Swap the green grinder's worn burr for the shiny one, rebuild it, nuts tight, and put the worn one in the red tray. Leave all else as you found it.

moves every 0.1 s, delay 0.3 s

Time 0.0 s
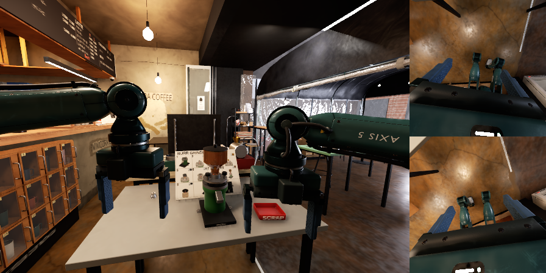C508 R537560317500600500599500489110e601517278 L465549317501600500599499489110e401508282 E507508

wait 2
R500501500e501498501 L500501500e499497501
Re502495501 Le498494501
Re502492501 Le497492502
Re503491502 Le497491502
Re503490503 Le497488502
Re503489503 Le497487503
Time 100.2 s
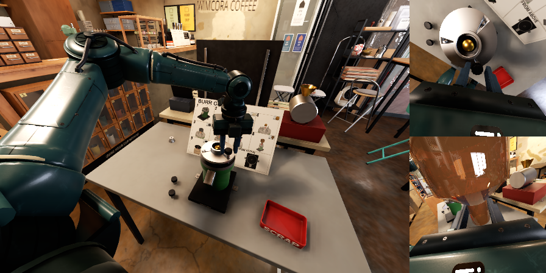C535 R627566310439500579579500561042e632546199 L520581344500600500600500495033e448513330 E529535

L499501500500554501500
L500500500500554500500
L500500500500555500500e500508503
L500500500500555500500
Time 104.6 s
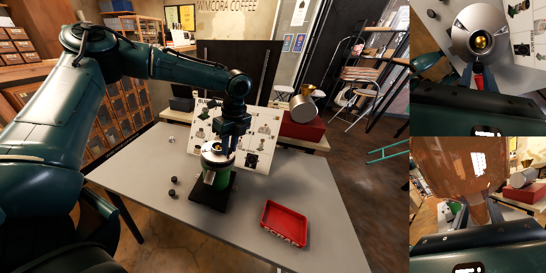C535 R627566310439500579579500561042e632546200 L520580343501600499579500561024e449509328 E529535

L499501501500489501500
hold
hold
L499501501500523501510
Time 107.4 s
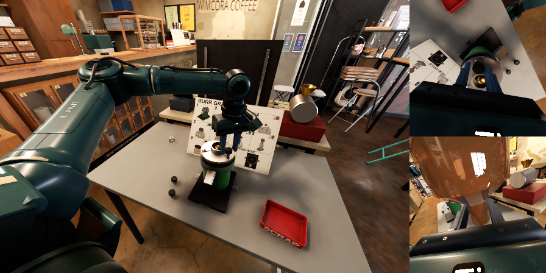C535 R627566310439500579579500561042e632546199 L520580344500600500402500482033e446524333 E529535

L500500500500550500482
hold
L500500500500497500500e499496499
L499500500500471500500e500495499
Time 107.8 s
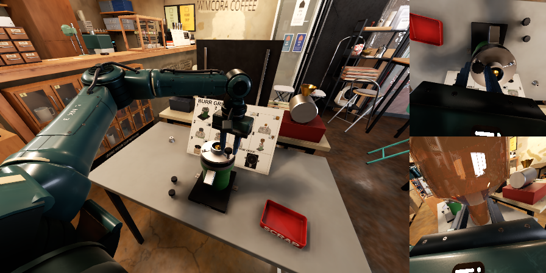C535 R627566310439500579579500561042e632546199 L520580344500600500421500561033e446527334 E529535

L499500500500454500500
L499500500500447500500e501495499
L500500500500446500500
L500500499500447500500e501493498
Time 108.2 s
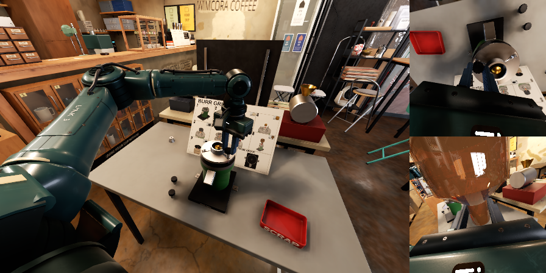C535 R627566310439500579579500561042e631546199 L520580344500600500423500563024e446527334 E529535

L500500499500447500500
L501500499500447500500e501493498
L501500499500447500500
L502501499500446500500e502492498
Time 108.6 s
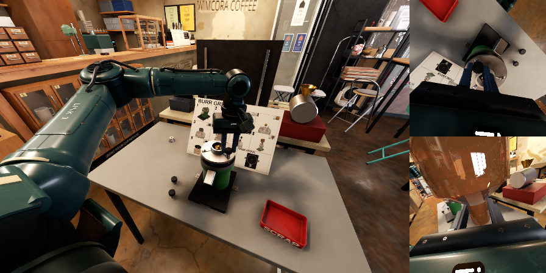C535 R627566310439500579579500561042e632546199 L520580344500600500401500488023e446524333 E529535

L502501500500446499500
L502501500500447499500
L502501500500447499500e502494498
L503501501500446499500
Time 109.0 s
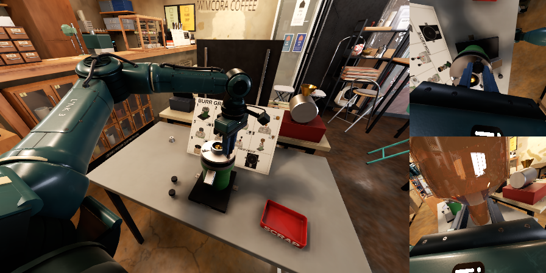C535 R627566310439500579579500561042e632546199 L520580344499600500441500419023e446521333 E529535

L503501501500446499500e503493498
L503501502501447499500
L503501502501447499500e502492497
L502501502501446499500
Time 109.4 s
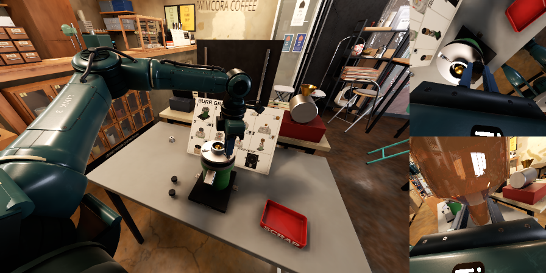C535 R627566310439500579579500561042e632546199 L519580344499600500518500402023e447518332 E529535

L502501503501446500500e503491497
L502501503501446500500
L501501503502446500500e503490496
L501501503502447500500
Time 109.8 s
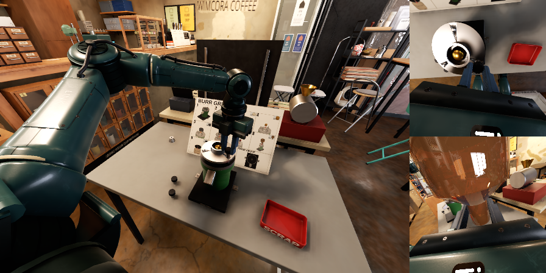C535 R627566310439500579579500561042e632546199 L520580343500600499584500446023e447515331 E529535

L500501503501447500500e504489495
L500501503501446501500
L499501503501446501500
L499501503501446501500e505489494
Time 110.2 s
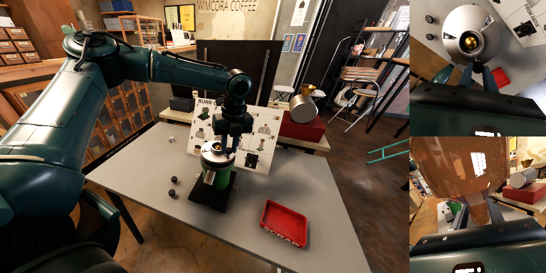C535 R627566310439500579579500561042e632546199 L520580343500600499597500524024e448511329 E529535

L499501502501450501500
L498501502500469500500
hold
hold
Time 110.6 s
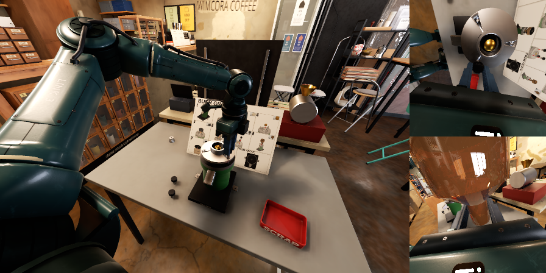C535 R627566310439500579579500561042e631546199 L520580343500600500549500587024e450506327 E529535

L498502501501500501500
hold
hold
L500500500500500500500
hold
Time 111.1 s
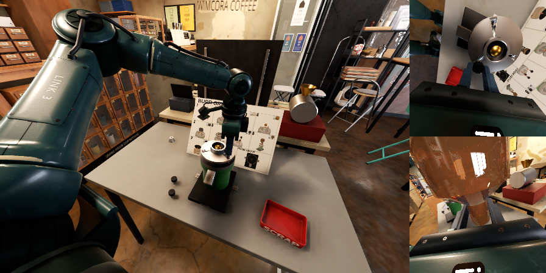C535 R627566310439500579579500561042e631546199 L520580344501600500523500597024e450505326 E529535

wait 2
L499501501500524501510
L498501501500547501509
L498501502500554500500e495510505
L499501501500555500500
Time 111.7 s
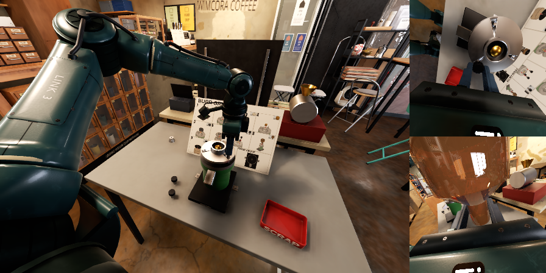C535 R627566310439500579579500561042e632546199 L520580343501600500523500597024e450505326 E529535

L500500500500555500500
L500500500500554500500e497509504
L500500500500554500500
L501499499500555500500
